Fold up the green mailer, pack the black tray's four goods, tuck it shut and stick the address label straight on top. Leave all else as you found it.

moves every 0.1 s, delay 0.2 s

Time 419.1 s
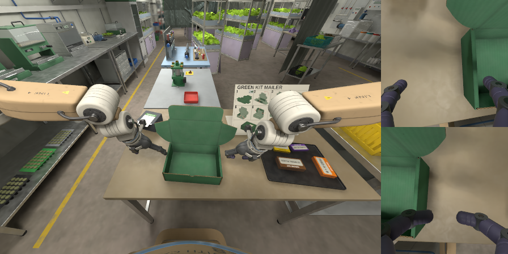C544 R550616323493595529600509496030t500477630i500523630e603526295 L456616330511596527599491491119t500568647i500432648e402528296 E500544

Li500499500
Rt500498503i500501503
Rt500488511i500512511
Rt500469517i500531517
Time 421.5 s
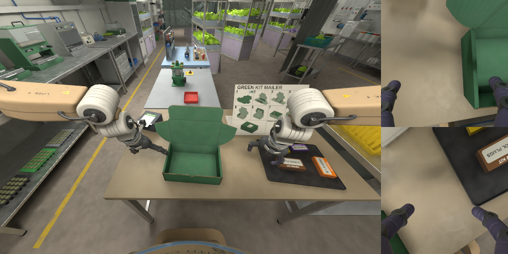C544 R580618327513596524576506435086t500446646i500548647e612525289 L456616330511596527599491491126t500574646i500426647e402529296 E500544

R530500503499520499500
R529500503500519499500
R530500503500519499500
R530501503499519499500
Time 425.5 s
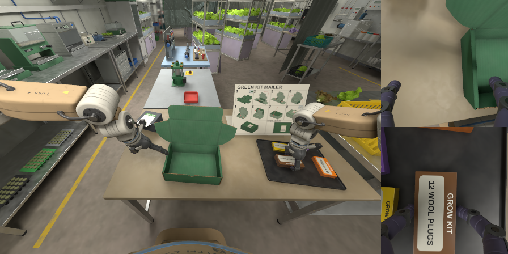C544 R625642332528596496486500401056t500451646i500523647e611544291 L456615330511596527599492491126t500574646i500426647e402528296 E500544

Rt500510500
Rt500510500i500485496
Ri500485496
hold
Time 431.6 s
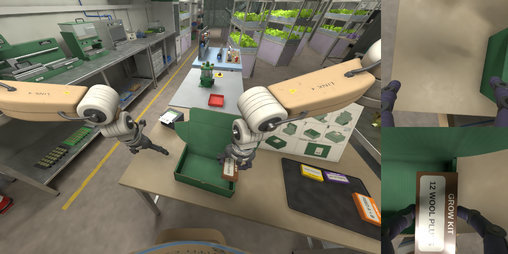C544 R541614314509599514595495470052t500454646i500523647e582518300 L456616330511596527599492491126t500574646i500426647e402529296 E500544

R451502520508500501500
R456514517507500501500
R465526514506500501500
R479538509
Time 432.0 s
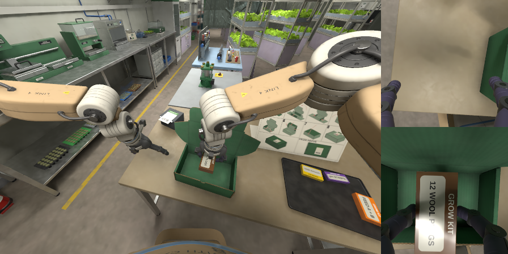C544 R520615323509597524595498469052t500454646i500523647e561519300 L457616330511596527599491491126t500574646i500426647e402528296 E500544

R492544504
R500543500e496539502 Le500501500
R503536499e502537502
R503528499e503534501
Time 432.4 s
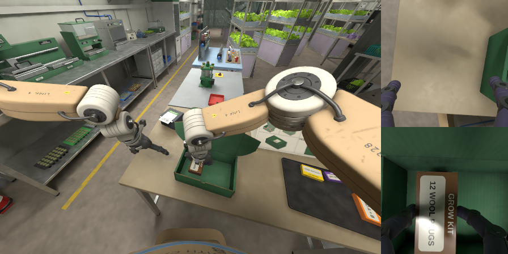C544 R512631326509596527595500469052t500454646i500523647e549531300 L457616330511596527599491491126t500574646i500426647e403528296 E500544

R502520499
R502511498501499500500
hold
hold
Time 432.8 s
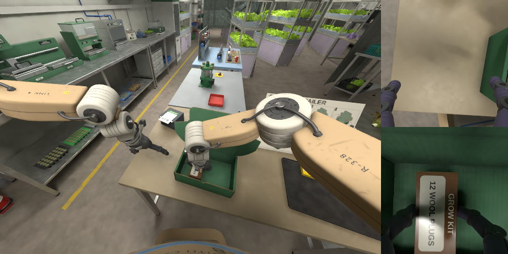C544 R513642326509596527595500469052t500454646i500523647e550544300 L457616330511596527599491491126t500574646i500426647e402528296 E500544

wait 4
R502499499
hold
hold
hold
Rt500505500i500493498
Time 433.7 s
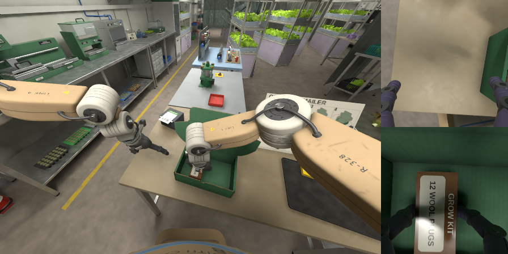C544 R513642326509596528595500470052t500454646i500523647e550545300 L457616330511596527599491491126t500574646i500426647e402528296 E500544

R501496498t500501500i500499500
R503484498t500498500i500502500
R504470498t500496500i500504500
R505457498t500490500i500515499
R507450496500501500500i500522499e510462501
R517450492499504500500t500497500i500517500e514455499
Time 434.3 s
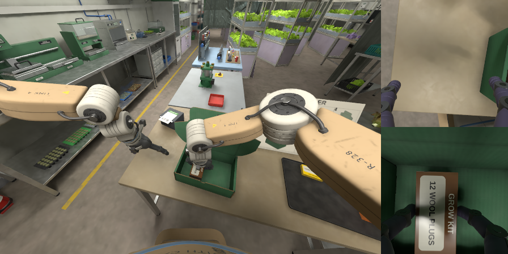C544 R514637326509596528595500470057t500451646i500525647e552540301 L457616330511596527599491491126t500574646i500426647e402528296 E500544

R528456487498507499500t500505500i500509500e520453497
R541473482496510499500t500509500e524462496
R548487479496513499500t500510500e529474497
R553495477495514499500
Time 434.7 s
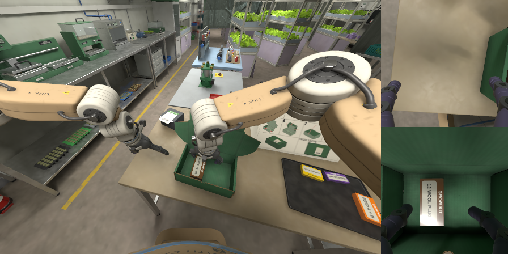C544 R520618323510596527594500466082t500446646i500544647e558523301 L457616330511596527599491491126t500574646i500426647e402528296 E500544

R553497476495515498500
R554498476495515498500
R554498477496515498500
R554499480496516498500
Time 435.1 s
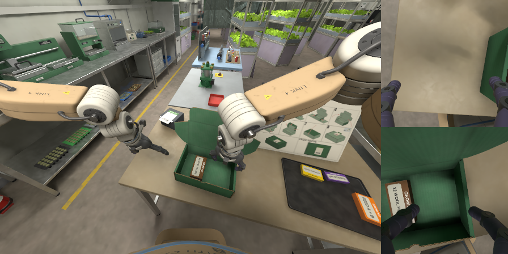C544 R539615315515597520586497449072t500455646i500544647e572516300 L456616330511596527599491491126t500574646i500426647e402528296 E500544

R554499483497517499500
R555500488498518499500
R554501493499519498500e542502485
R552502498499520498500e536503484
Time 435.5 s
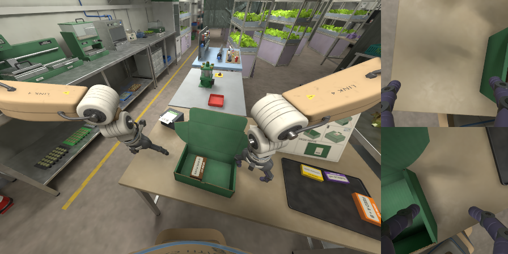C544 R561614307520597511573493432072t500455646i500544647e590516297 L456616330511596527599491491126t500574646i500426647e402529296 E500544

R549502502500520498500
R547502507501520498500
R546503509502519498500
R544503510502519498500
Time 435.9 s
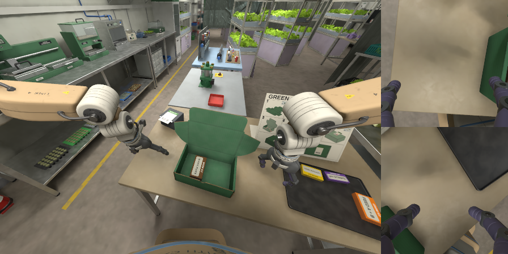C544 R582615306524597504551491415072t500455646i500544647e607516290 L456616330511596527599491491126t500574646i500426647e402528296 E500544

R545503510502520498500
R543503510502519498500
R543503511503519498500e512505491
R543502511503519498500e510507493
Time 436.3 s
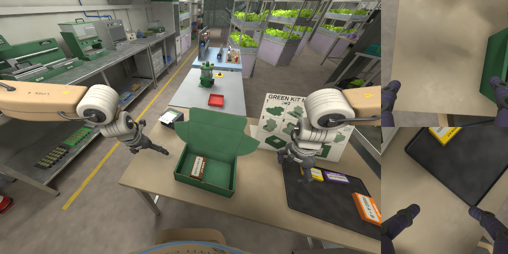C544 R601617310526597499526492404072t500455646i500544647e617520284 L456616330511596527599491491126t500574646i500426647e402528296 E500544

R544502511503520498500
R543503510503519498500
R543503511503519498500
R542502511502519498500
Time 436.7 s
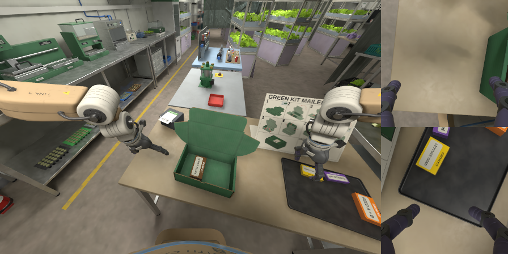C544 R619619315527596494498495400072t500455646i500544647e623523280 L456616330511596527599492491126t500574646i500426647e402529296 E500544

R541502510502519498500
R537502509503516497500
R532501508503514498500
R519500505502509498500
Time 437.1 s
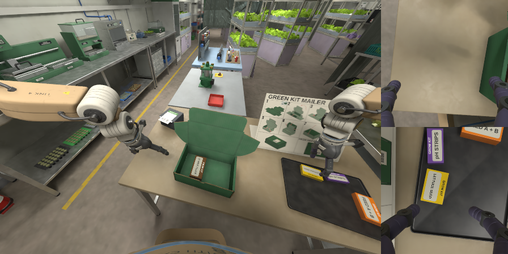C544 R637621320526596489471497404072t500455646i500544647e623527281 L456616330511596527599492491126t500574646i500426647e402529296 E500544

hold
R499498499500500499500
hold
hold
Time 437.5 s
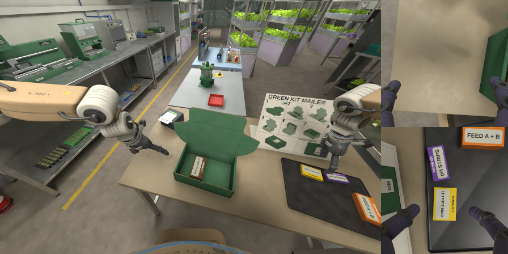C544 R646622322526596488458500409072t500455646i500544647e621530283 L456616330511596527599492491126t500574646i500426647e401529296 E500544

hold
hold
R498498498
R497498498
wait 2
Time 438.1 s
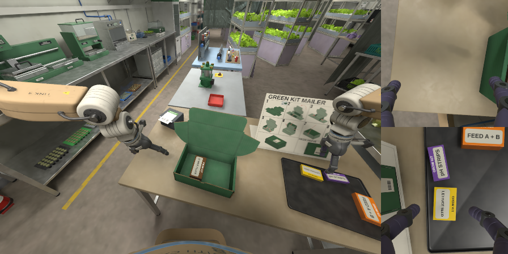C544 R646622322527596488458500409072t500455646i500544647e621530283 L456616330511596527599492491126t500574646i500426647e401529296 E500544

hold
R499513498t500498500i500502500
R499529497
R499536497e496531506
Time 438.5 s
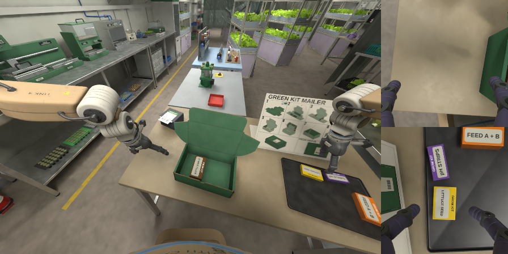C544 R646622322527596488458500409072t500455646i500544647e621530283 L456616330511596527599492491126t500574646i500426647e402529296 E500544

R499533498e495530505
R499527498e494526503
R498521499
R499512498
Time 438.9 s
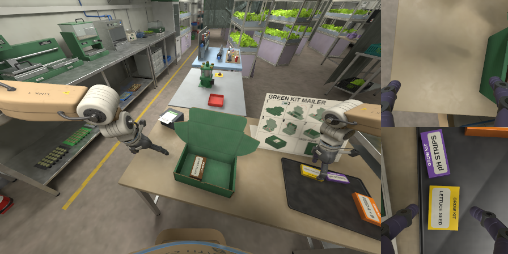C544 R646637322527596487458499409076t500453646i500546647e620540285 L456616330511596527599492491126t500574646i500426647e401529296 E500544

hold
R498498496
R496498495
R496500493
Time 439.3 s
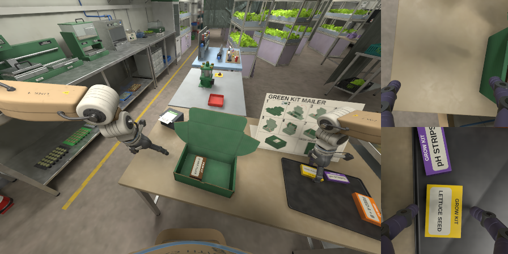C544 R646641322527596488458500409076t500453646i500546647e619545285 L456616330511596527599492491126t500574646i500426647e401528296 E500544

R497502493
hold
R498500496t500503500
Rt500504500
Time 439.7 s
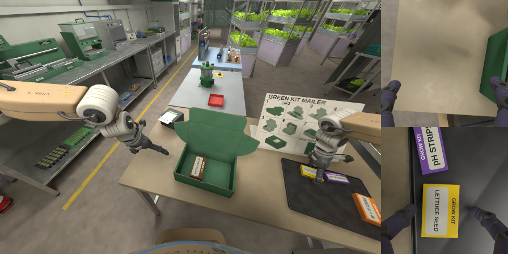C544 R645642320527596488458501409078t500451646i500546647e621544284 L456616330511596527599492491126t500574646i500426647e402528296 E500544

Rt500505500
Rt500503500i500495500
Rt500502500
hold
Ri500495500
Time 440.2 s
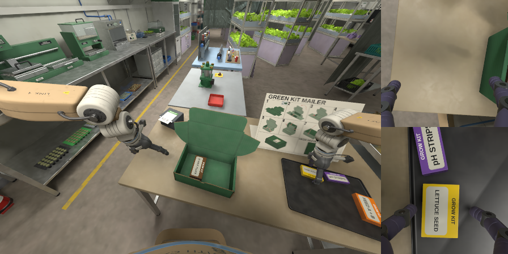C544 R645642320527596489458501409077t500451646i500544647e621544283 L456616330511596527599492491126t500574646i500426647e402528296 E500544

Ri500495500
Rt500502501i500495500
Ri500495500
Ri500495500
Rt500502500i500495500
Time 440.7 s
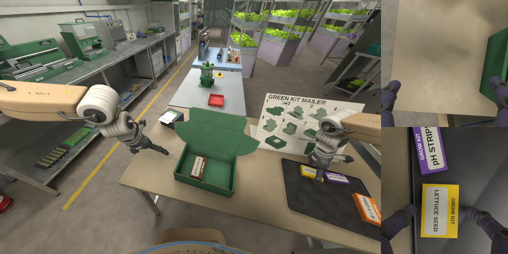C544 R645642320527596489458501409071t500450646i500538647e621544283 L456616330511596527599492491126t500574646i500426647e402528296 E500544

Ri500495500
Ri500495500
Ri500495500
Ri500495500
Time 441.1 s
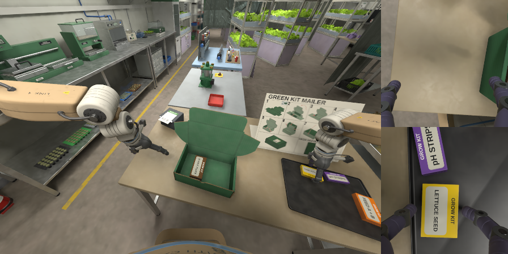C544 R645642320527596489458501409066t500450646i500532647e621544283 L456616330511596527599492491126t500574646i500426647e402528296 E500544

Ri500495500
Ri500494500
Ri500495500
Ri500494500
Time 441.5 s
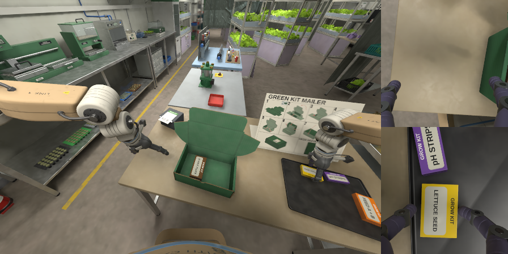C544 R645642320527596489458501409060t500450646i500527647e621544283 L456616330511596527599492491126t500574646i500426647e402528296 E500544

Ri500494500
Ri500494500
Ri500494499
Rt500505500i500496498
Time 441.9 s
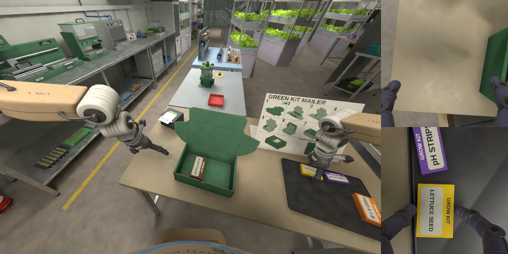C544 R645642320527596489458501409054t500450646i500521647e621544283 L456616330511596527599492491126t500574646i500426647e402528296 E500544

Rt500509500i500492497
Rt500513500i500488495
hold
hold
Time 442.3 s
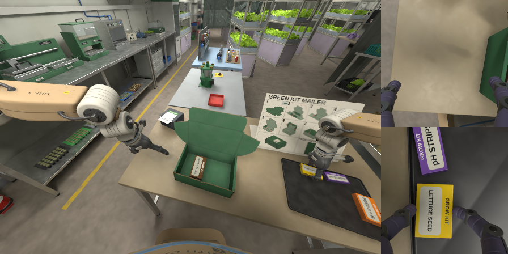C544 R645642320527596489458501409051t500451646i500518646e621544283 L456616330511596527599492491126t500574646i500426647e402528296 E500544

hold
R499487497
R498473497
R496457498499498500500
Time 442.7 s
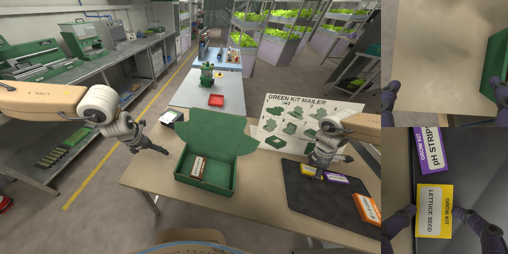C544 R645642320527596489458501409050t500451646i500517646e621544283 L456616330511596527599492491126t500574646i500426647e402528296 E500544

R490452496499496500500
R477457494499490501500
R464469490498485501500e503478494
R458482488497482501500e498481499
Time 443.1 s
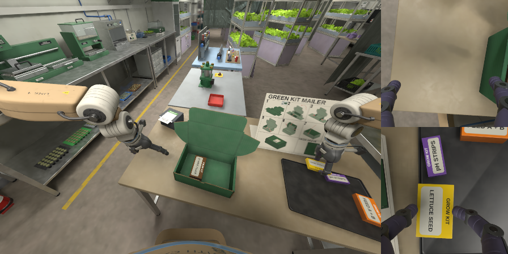C544 R642626319527596489462500407049t500453646i500518646e624536280 L456616330511596527599492491126t500574646i500426647e401528296 E500544

R455490488497481502500e495486503
R454494488497480502500e493491506
R454495489497480502500e489487509
R454495488497480502500
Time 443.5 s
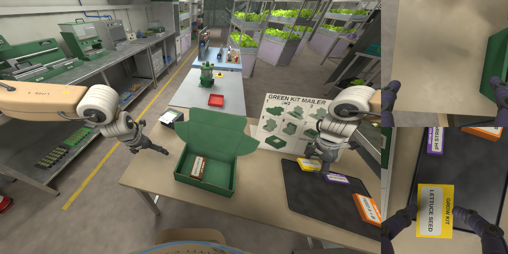C544 R625619315528596494487497401049t500453646i500518646e626528277 L456616330511596527599492491126t500574646i500426647e402529296 E500544

R455494488497481502500
R454494488498480502500e481491515
R454494489498480502500e476486517
R455494489497481502500e475486517
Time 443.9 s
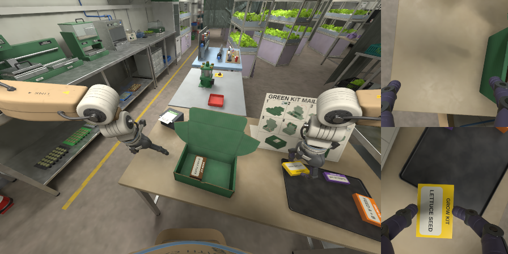C544 R607617311527596498516494401049t500453646i500518646e622523281 L456616330511596527599492491126t500574646i500426647e402528296 E500544

R455494489497481502500
R456495489498481502500
R454495490498480502500
R454495494499480502500
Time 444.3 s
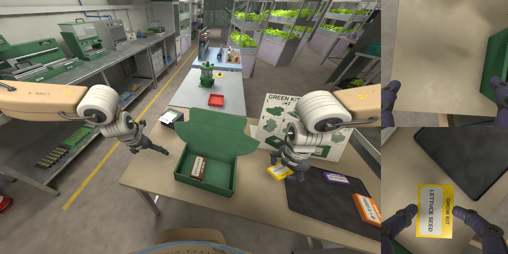C544 R589616307525597503542491410049t500453646i500518646e612518287 L456616330511596527599492491126t500574646i500426647e402528296 E500544

R454496498500480501500
R454497502501480501500
R454497505501481501500e463497513
R454497510502481502500e464497510
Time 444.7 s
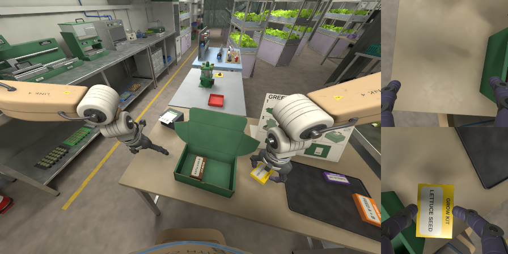C544 R571615305523597509566491426049t500453646i500518646e599516294 L456616330511596527599492491126t500574646i500426647e402528296 E500544

R455498515504481502500e467499508
R455499518505481502500e466501506
R454502521505480502500
R457511520505482502500
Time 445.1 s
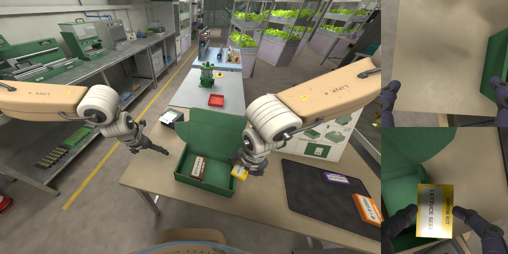C544 R552614311517597518584495446049t500453646i500518646e584515299 L456616330511596527599492491126t500574646i500426647e402528296 E500544

R464523518505484502500
R477537511503490502500
R490545505502495501500
R499546501i500489497
